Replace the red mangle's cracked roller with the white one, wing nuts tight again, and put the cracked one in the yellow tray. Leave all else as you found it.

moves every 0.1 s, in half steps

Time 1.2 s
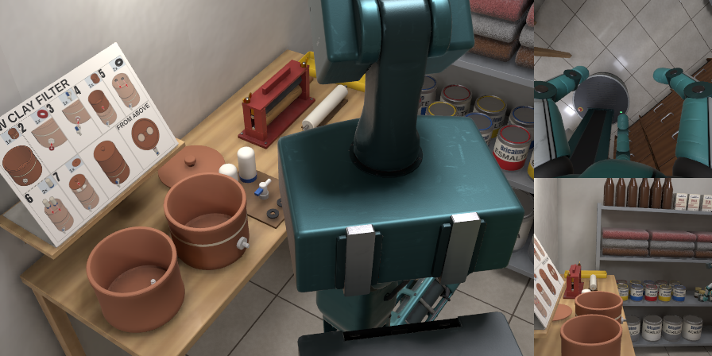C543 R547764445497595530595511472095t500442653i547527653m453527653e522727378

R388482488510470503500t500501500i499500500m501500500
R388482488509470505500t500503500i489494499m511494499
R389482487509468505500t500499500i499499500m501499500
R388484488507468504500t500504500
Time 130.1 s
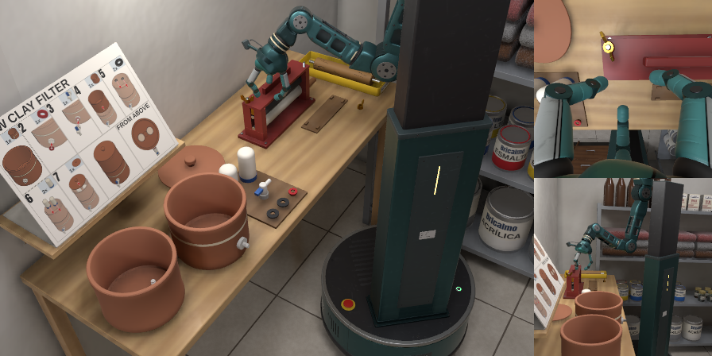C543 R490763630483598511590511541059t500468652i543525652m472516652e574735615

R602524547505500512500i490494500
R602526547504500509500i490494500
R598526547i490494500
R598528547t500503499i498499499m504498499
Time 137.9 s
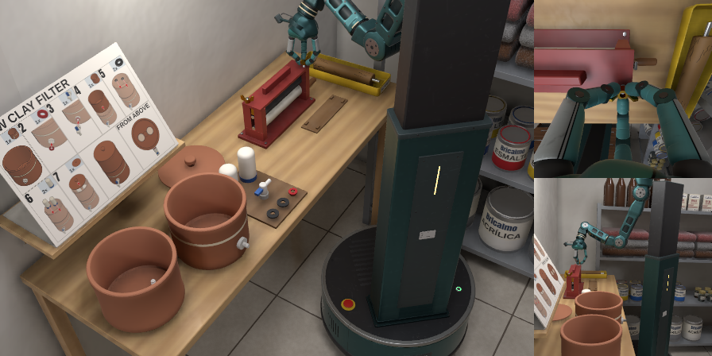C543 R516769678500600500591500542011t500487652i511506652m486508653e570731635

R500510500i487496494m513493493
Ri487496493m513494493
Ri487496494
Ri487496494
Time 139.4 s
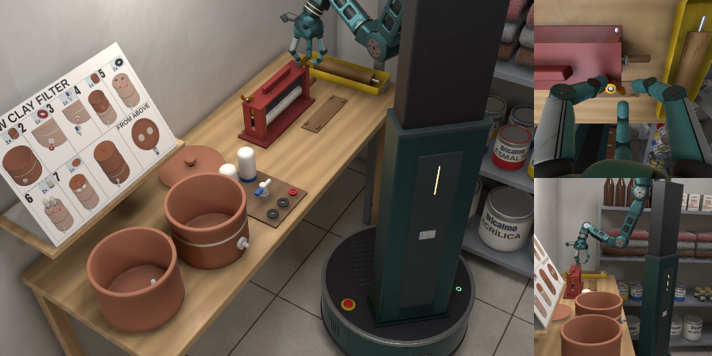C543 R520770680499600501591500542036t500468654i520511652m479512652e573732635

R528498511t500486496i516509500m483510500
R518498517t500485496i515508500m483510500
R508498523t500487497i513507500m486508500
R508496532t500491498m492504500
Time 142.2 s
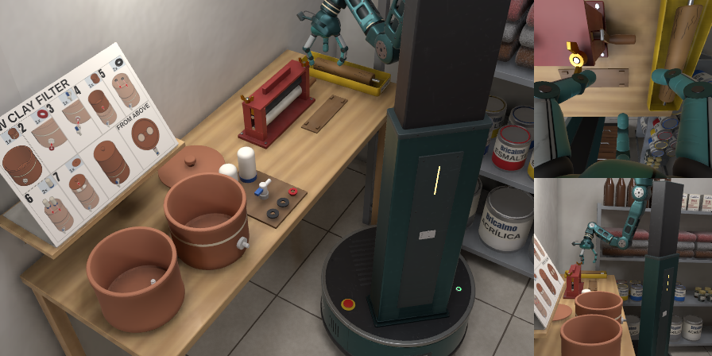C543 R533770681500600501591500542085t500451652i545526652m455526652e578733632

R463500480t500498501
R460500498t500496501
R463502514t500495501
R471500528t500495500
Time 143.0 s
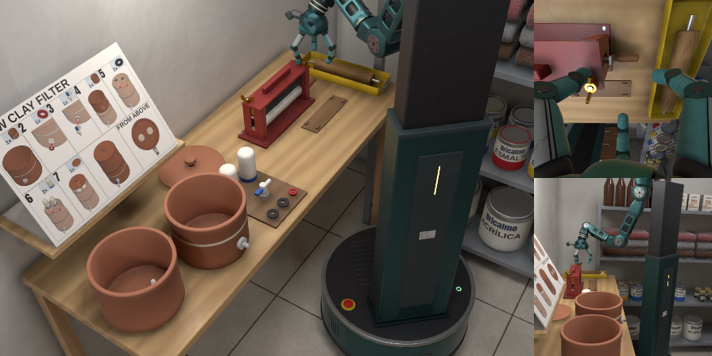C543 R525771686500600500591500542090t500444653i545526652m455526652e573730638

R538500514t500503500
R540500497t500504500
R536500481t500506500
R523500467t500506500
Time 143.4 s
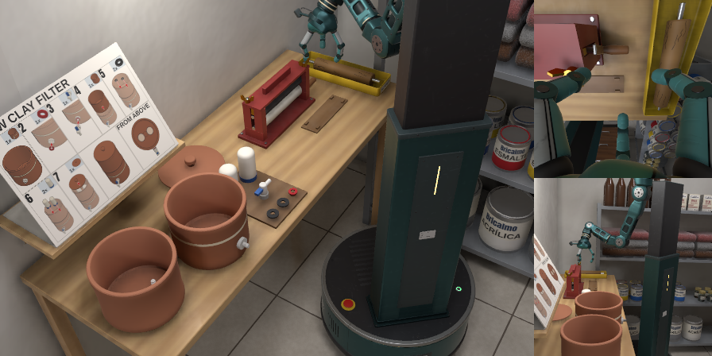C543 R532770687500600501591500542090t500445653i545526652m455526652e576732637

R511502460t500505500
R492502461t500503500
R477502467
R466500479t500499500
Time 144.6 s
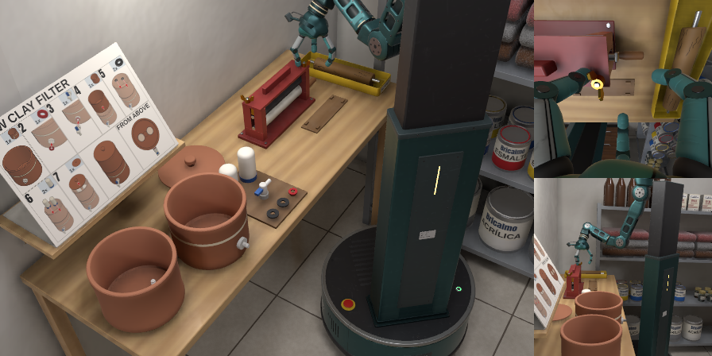C543 R524771683500600500591500542089t500445652i545526652m455526652e573731636

R503500499t500501500
Rt500502500
hold
R501500503t500503500
R499500511
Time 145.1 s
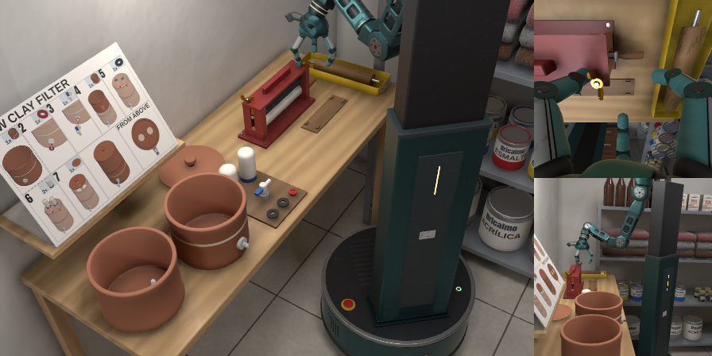C543 R525771682500600501591500542089t500445652i545526652m455526652e574732635

R500500521t500504500
R510500528
R522500530t500504500
R530500524t500505500
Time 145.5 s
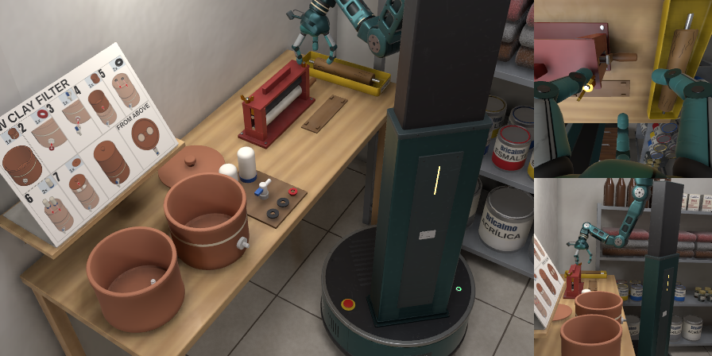C543 R526771687500600500591500542089t500445653i545526652m455526652e573730638

R536500509
R535500490
R530500478t500505500
R518500467
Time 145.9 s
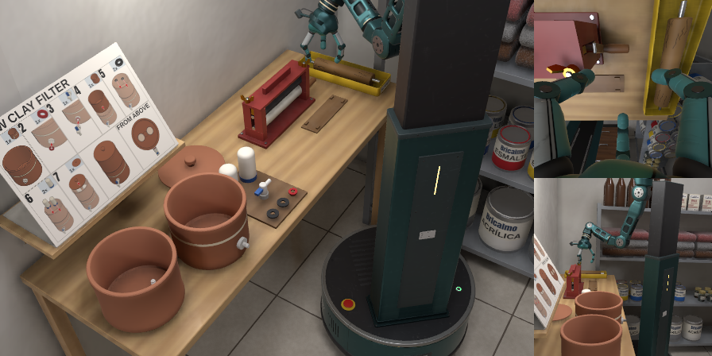C543 R533771686500600501591500542087t500449653i545526652m455526652e576732636

R506500464t500502500
R490500465t500499500
R478500470
R469500481t500497500
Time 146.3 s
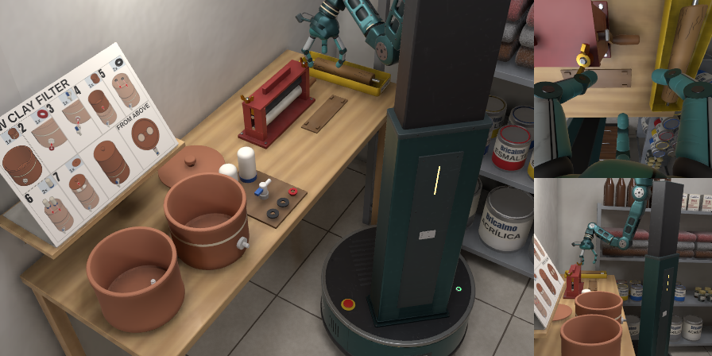C543 R532771680500600501591500542085t500452652i545526652m455526652e578733631

R464500494t500496500
R464500508t500495500
R467500518t500494500
R479500530t500494500
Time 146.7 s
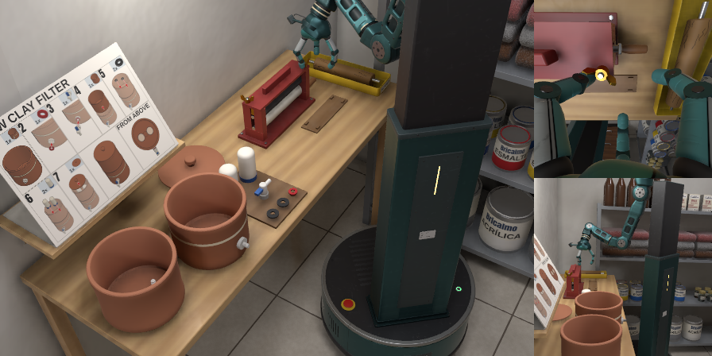C543 R525771680500600500591500542086t500450652i545526652m455526652e574732634

R490500538t500495500
R507500538
R518500533
R529500523t500502500
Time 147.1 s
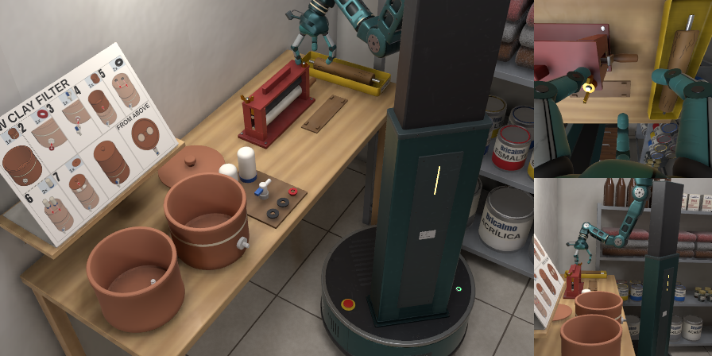C543 R526771687500600500591500542091t500443652i545526652m455526652e573730638

R534500512t500504500
R527500501t500506500
R516500495t500507500
R506500494t500507500
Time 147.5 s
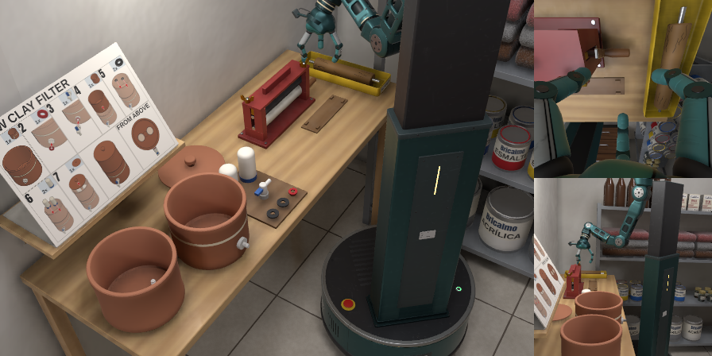C543 R530771688500600501591500542090t500444652i545526652m455526652e575731638

R499502497t500506500
Rt500505500
Rt500504500
hold
hold
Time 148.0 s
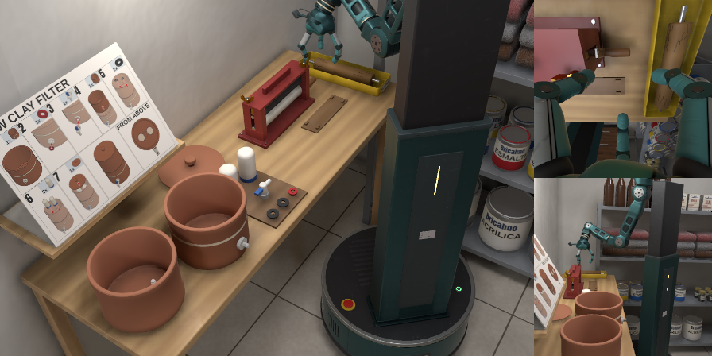C543 R530771688500600501591500542087t500449653i545526652m455526652e575731638

R504498497
R507498495t500501500
R510500494
R511500492
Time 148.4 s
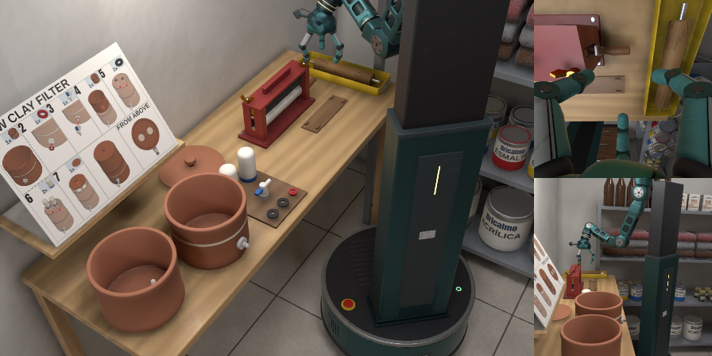C543 R531771687500600501591500542087t500448653i545526652m455526652e575731637

R512500491
R511500488
R509500487
R508500486
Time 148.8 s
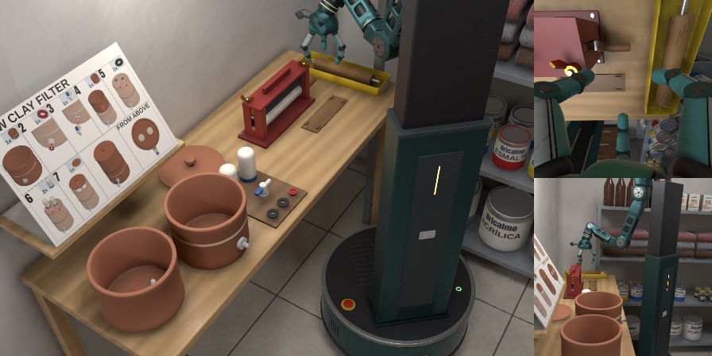C543 R532771686500600501591500541087t500448653i545526652m455526652e577732635

R507500483t500501499
R504500480
R504500477
R502498476t500499500
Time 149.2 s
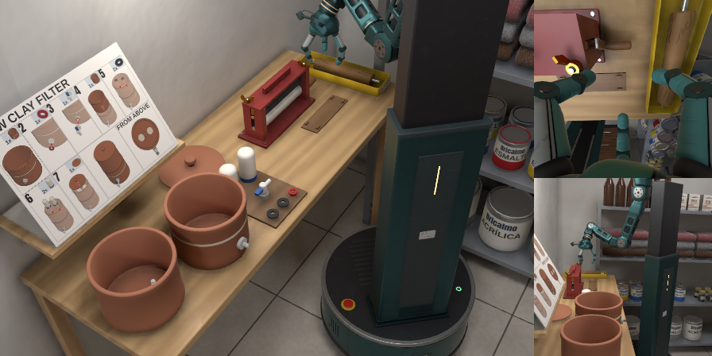C543 R533771685500600502592500540086t500450652i545526652m455526652e577733634

R500498475t500498500
R498500471t500497500
R496500470t500495501
R496500470t500493501
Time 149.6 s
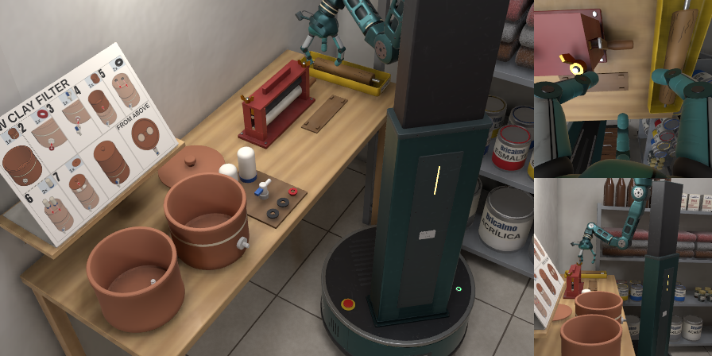C543 R532771683500600502592499539083t500455652i545526652m455526652e577733632

R501498494500500500500t500490501
Rt500488501
R500498496t500488500
Rt500490500
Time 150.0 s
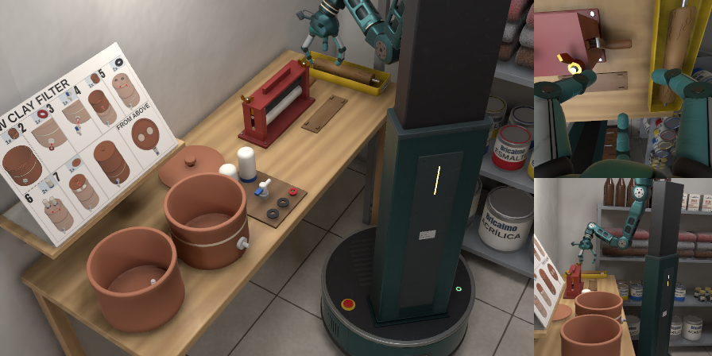C543 R533771684500600503593499537086t500451653i545526652m455526652e577733633

Rt500489500
hold
R497498494t500487500i502501500m498501500
R500494504502496501500t500480499i507504500m493504500
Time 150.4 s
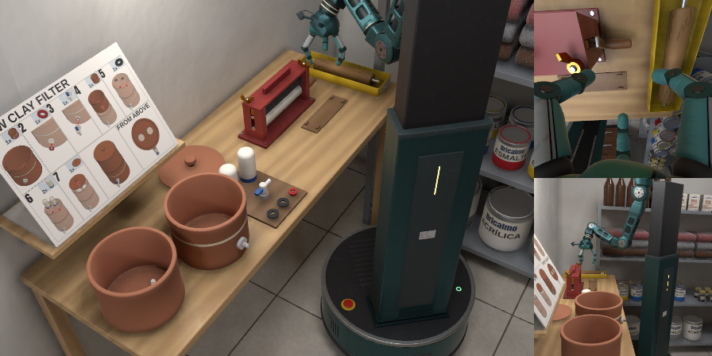C543 R533771684500600502593499538087t500449653i545526652m455526652e577733633

R504484514504496505500t500475498i510506500m490506500
R504462514508498514500t500476497
R503444504513498521500t500482497
R498438483518500526500t500498500
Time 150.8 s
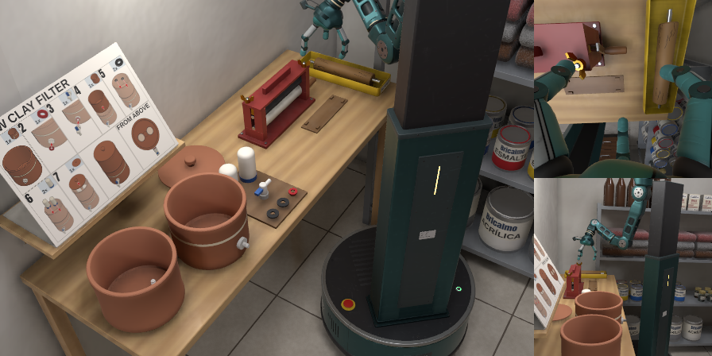C543 R533763686490599510592506539119t500423650i555532652m445532653e579733633

R492440464523500529500t500511502
R484448446525500530500t500513502
R478456433525500530500t500509501
R470462417522500530500t500504500
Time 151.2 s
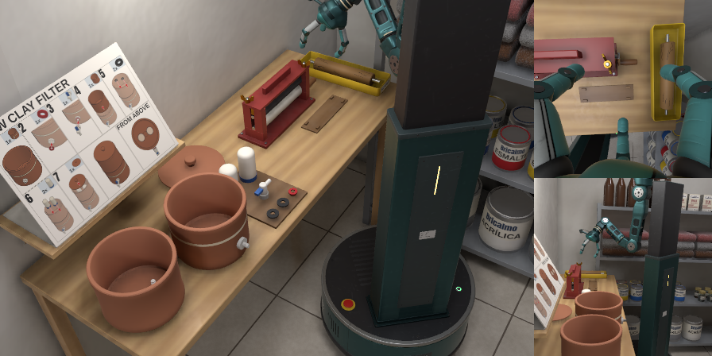C543 R529752675470592526589518541111t500435652i555532652m445532652e585736618

R464464407518498526500
R462468399509498516500
R462476404502500508500
R469490424496500503500
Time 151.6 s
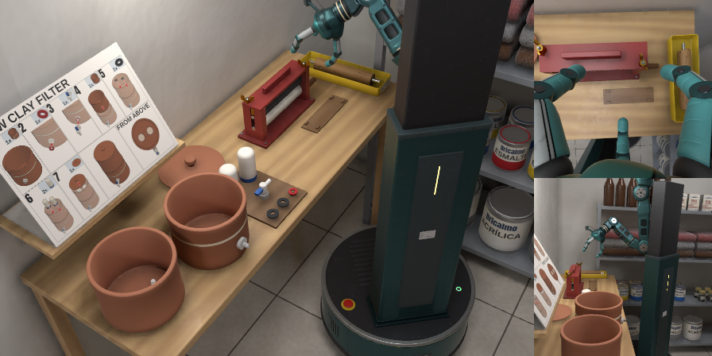C543 R522746657461586532587524543111t500436652i555532652m445532652e595736603

R479502447494498499500
R488504473
hold
hold
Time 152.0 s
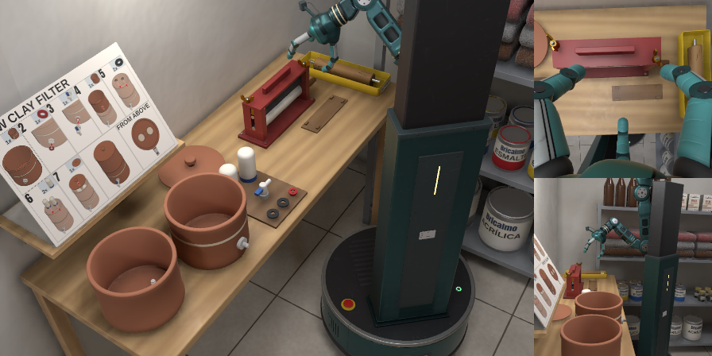C543 R519746650461587529587524543111t500436652i555532652m445532652e598736602

hold
hold
hold
hold
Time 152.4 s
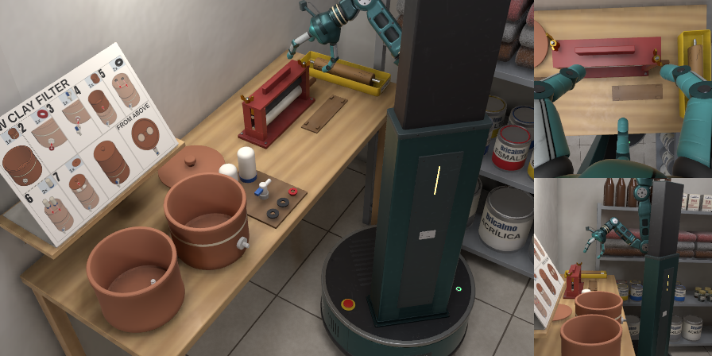C543 R519746650461587529587524543111t500436652i555532652m445532652e598736602

hold
hold
hold
hold
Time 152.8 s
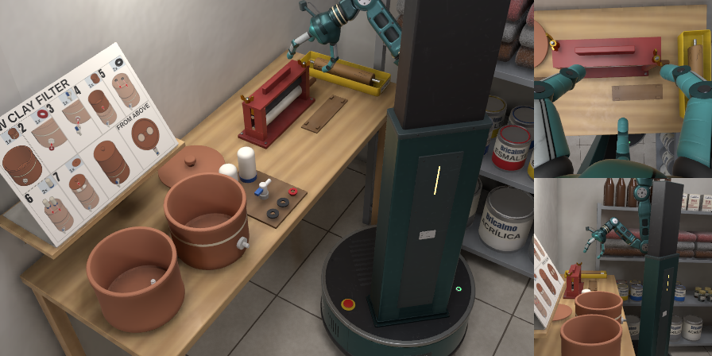C543 R519746650461587529587524543111t500436652i555532652m445532652e598736602

done
